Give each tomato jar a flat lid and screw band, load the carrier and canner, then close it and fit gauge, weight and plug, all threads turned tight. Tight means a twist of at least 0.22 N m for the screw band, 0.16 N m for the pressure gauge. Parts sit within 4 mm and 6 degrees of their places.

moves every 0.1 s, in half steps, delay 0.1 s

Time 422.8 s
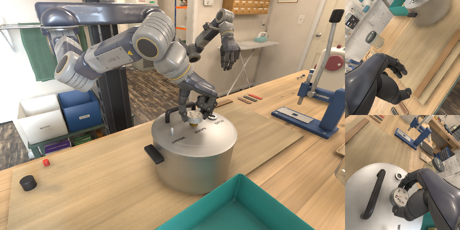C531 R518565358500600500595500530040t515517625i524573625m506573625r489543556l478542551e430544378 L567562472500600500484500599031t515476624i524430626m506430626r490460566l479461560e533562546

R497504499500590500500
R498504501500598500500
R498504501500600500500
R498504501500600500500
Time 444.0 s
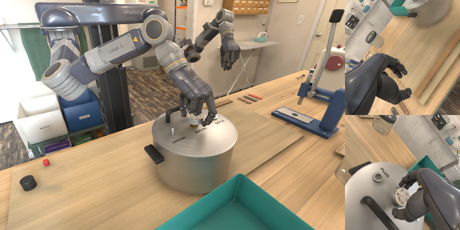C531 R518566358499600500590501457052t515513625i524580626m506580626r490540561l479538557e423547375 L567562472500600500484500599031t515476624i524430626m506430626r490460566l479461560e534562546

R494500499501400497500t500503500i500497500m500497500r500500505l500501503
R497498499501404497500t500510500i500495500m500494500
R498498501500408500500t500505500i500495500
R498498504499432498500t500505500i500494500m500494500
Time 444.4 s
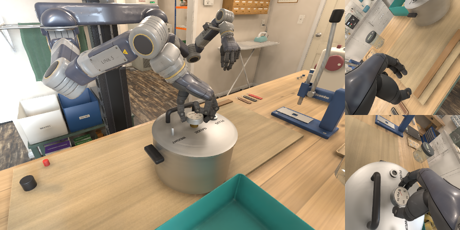C531 R518566357499600500596501528043t515518625i524577626m506576626r490540566l478539559e429543377 L567562472500600500484500599031t515476624i524430626m506430626r490460566l479461560e534562546

R498498504499468498500t500503499i500498499m500498499
R496500501500516500500t500511498i500497499m500497498r500500498l501500499
R494502499500562500500t501517497i499495499m500494498r500500497l501500497e459532482
R494502499500586500500t502518496i499494499
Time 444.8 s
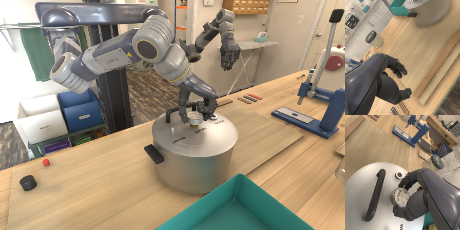C531 R518566358499600500598501520041t514518624i524575625m506575625r490540564l479539558e427544376 L567562472500600500484500599031t515476624i524430626m506430626r490460566l479461560e534562546

R497500502500596500500t502517497i499493499m500492498r500500497l501500497
R498502501500600500500i499492499r500500497e484504494
R501502502500600500500m500491498l500500498
R498500501500600500500r500500497l500500498
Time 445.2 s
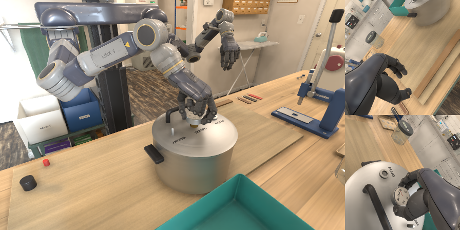C531 R518567358500600500586500450040t514519624i524575625m506575625r490540561l479539555e423546375 L567562472500600500484500599031t515476624i524430626m506430626r490460566l479461560e533562546

R500502500500602500500
R500502500500602500500t503516497r500501497l500501498e565470529
R498500501501602502500
R498500501501600502500
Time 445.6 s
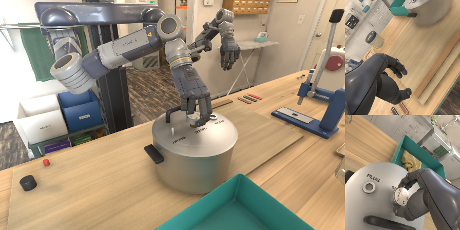C531 R518567358500600500528500404040t514519624i524574625m506574625r490541558l479540553e435541381 L567562472500600500484500599031t515476624i524430626m506430626r490460566l479461560e533562546

R500502500500598500500r500501498l500501498
R498500501500582500500t502510499i499496500m500496499r500501499l500500499
R498498501501542502500t501502500i500499500m500499500r500500501l500500501
R498498501501496502500t501499500i500501500m500501500r500499501
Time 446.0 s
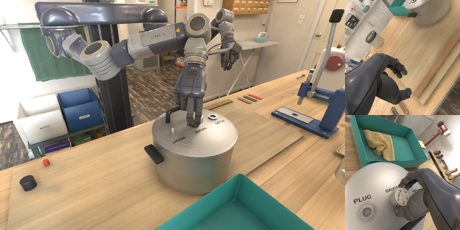C531 R518566358500600500474500404042t512518624i524574626m506575625r490541557l478541552e449535392 L567562472500600500484500599031t515476624i524430626m506430626r490460566l479461560e534562545

R496498501500452500500t502498500i500503500m500502500e459516460
R496498501500420500500t501497500i500504500m500503500
R494500502501406502500t500496500i500505500m500504500r500500501l500499501
R495500503503402501500t500497500r500500504l500500502e425526452
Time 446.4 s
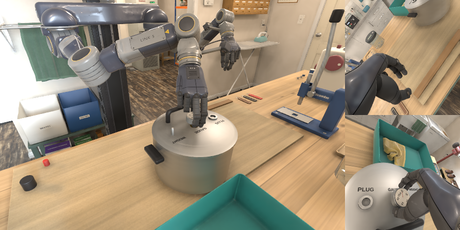C531 R518567357500600499524499403049t514514624i524578626m506578626r490540558l478540553e437541381 L567562472500600500484500599031t515476624i524430626m506430626r490460566l479461560e534562546

R495498503503400501500t501499500r500499504l500500502
R497498502502400499500r500498503l500500502
R498498501502400499500r500500502
R497498499500400500500r500500502l500500502
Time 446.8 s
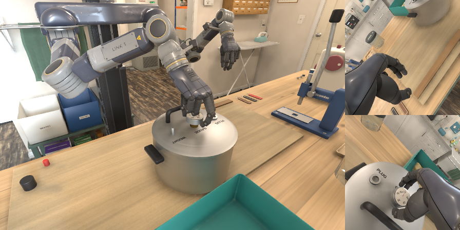C531 R518566358499600500584501446052t515513624i524580625m506580626r491539562l478540556e424546375 L567562472500600500484500599031t515476624i524430626m506430626r490460566l479461560e533562546

R496498501502400499500r500501504l501499504
R496498501502402499500t500505500i500495500m500495500e511486502
R497498499501404497500t500510500
R497498499499412498500t500505500i500495500m500495500
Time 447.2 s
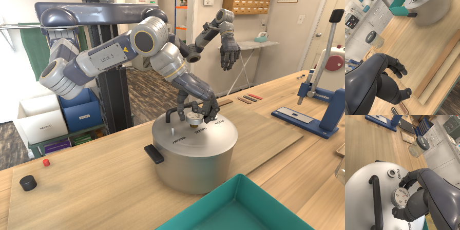C531 R518566357499600500599501516044t515517624i524577626m506576626r491540566l479539559e426544376 L567562472500600500484500599031t515476624i524430626m506430626r490460566l479461560e533562546

R498498504499442498500t500499500i500494500m500495500
R498498504499482498500t500503499i500497499m500498499
R496500501500532500500t500511498i499497499m500497498r499500498l500500498
R494502499500570500500t501519497i499496499m500496498r500500497
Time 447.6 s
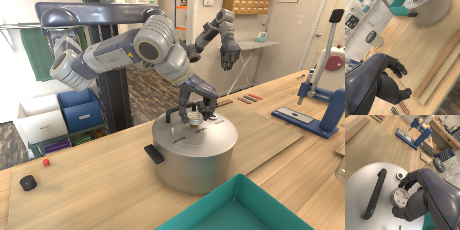C531 R518567358499600500595500531042t515517624i524574625m506574625r490540566l479539559e429542377 L567562472500600500484500599031t515476624i524430626m506430626r490460566l479461560e533562546

R494502499500590500500i499495500m500494499r500500497l501500497
R497500499500598500500i499493499m500493499r500500497e469512489
R498502501500600500500m500492498r500500497l501501498
R499502503500600500500i499491498r500500497l500500498
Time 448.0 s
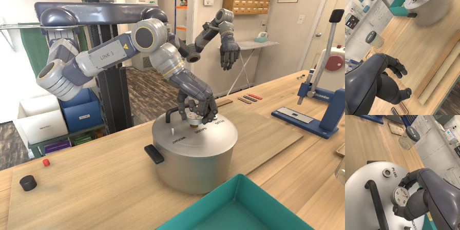C531 R518567358500600500592500461041t515519624i524575625m506575625r490540562l479540556e422546374 L567562472500600500484500599031t515476624i524430626m506430626r490460566l479461560e533562546

R498502501500600500500i499492499r500500497l500500498
R500502500500602500500e553476522
R500500500500602500500r500501497l500501498
R498502501500600500500
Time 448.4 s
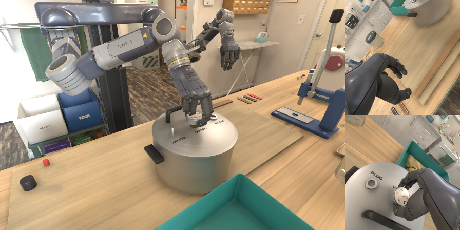C531 R518567358500600500541500409041t514518624i524574625m506574625r491540559l479540554e432542379 L567562472500600500484500599031t515476624i524430626m506430626r490460566l479461560e534562546

R498502501501600502500e581466557
R497500499501598502500i499494499l500500499
R497500499500570500500t502507499i500497499m500497499
Rt501500500i500501500m500501500l500500501
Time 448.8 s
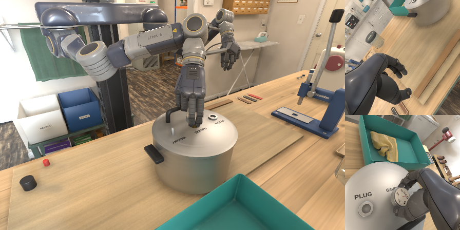C531 R518567358500600500476500403041t513518624i524574625m506575625r491541557l478540552e448535390 L567562472500600500484500599031t515476624i524430626m506430626r490460566l479461560e534562546

Rt501498500i500502500m500502500l500500501
Rt501497500i500503500m500503500
R497500502501498502500t501497500i500504500m500504500
R498498504501496502500t501496500i500505500m500504500r500500502l500500502
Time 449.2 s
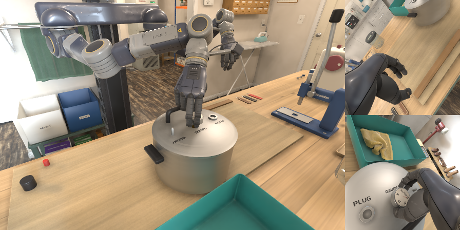C531 R518567357500600500475500403048t513514624i524577625m506578625r491541557l478540553e448535391 L567562472500600500484500599031t515476624i524430626m506430626r490460566l479461560e534562546

R497496502500472500500t501497500m500503500r500499504
R496496501502436499500t501499500
R493500500502414499500r500500505l500500502e427530441
R493500500502404499500
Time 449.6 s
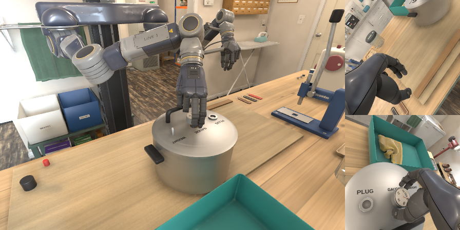C531 R518566358500600500515500401054t514512624i524581625m506581625r491540562l478540555e438539382 L567562472500600500484500599031t515476624i524430626m506430626r490460566l479461560e533562546

R497500502500398500500r499501503l500500502e425526456
R499498503500398500500r499500502l501499503
R499498503502398499500t501508500i500492500m500493500l501499503
R497498502502398499500t501503500i500499500m500499500r500500501
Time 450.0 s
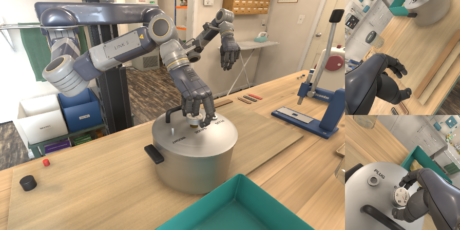C531 R518567358499600500580501440051t515514624i524579625m506579625r490540566l479539559e424545375 L567562472500600500484500599031t515476624i524430626m506430626r490460566l479461560e533562546

R496498498501418497500t501508500i500497500m500497500r500500499l501500500e481508493
R496498498501458497500t500504500i500495500m500495500r500500501l500500501
Rt499499500i500495500m500495500
R498500501500498500500i500498500m500495500
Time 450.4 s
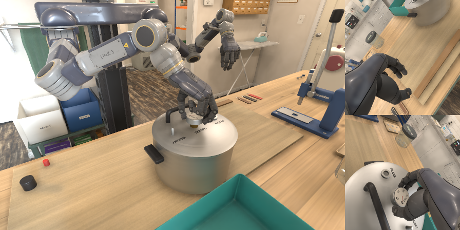C531 R518566358500600500597500474043t516517625i524575626m506575625r490540566l479539560e422546374 L567562472500600500484500599031t515476624i524430626m506430626r490460566l479461560e533562546

R497504499500518500500t499506499m500499499r500500499l500500499
R496508501501556502500t500514498i499496499m500497499r500500497l500500497
R496510501501586502500t502520497i499493499m500495499l501500497
R498508501500596500500t503517497r500500497l501501497
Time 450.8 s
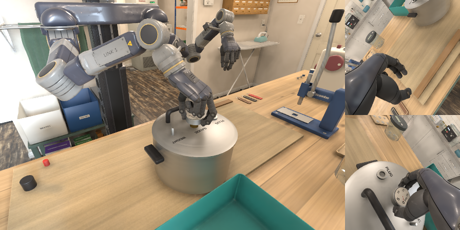C531 R518567358500600500581501441041t514519624i524575625m506575625r490540564l478539557e424546375 L567562472500600500484500599031t515476624i524430626m506430626r490460566l479461560e533562546

R498510501499580498500i499491498m500493498r500500497e539484515
R500508500498542501500r500500497l501500498
Rt506516497r500500497l500500498
R497508499
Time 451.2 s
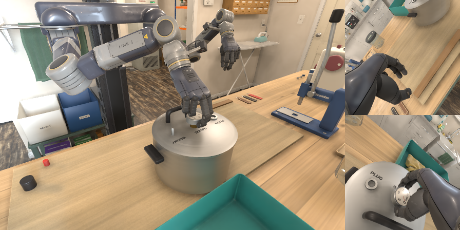C531 R518567358500600500555500416041t512518624i524573625m506574625r490540561l479540555e429543377 L567562472500600500484500599031t515476624i524430626m506430626r490460566l479461560e533562545

Rt508517497i499493499r500501497l500500498
R497508499500508500500t508522496i498491499m499491498l500501498
R497508499500524500500i498490499r500501498l500501498
R498508501501538502500t508523495r500501498l500501498
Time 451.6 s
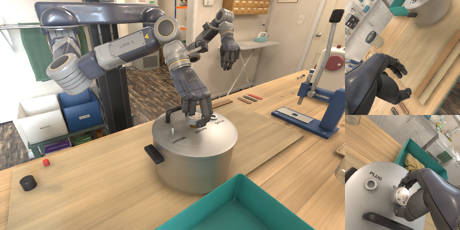C531 R518567358500600500548499412040t513519624i524574625m506574625r490541558l478541552e430543378 L567562472500600500484500599031t515476624i524430626m506430626r490460566l479461560e533562545

R497508499501542502500i499489498
R497508499500542500500
R497508499500542500500t510523496r500501499
R497508499501536502500
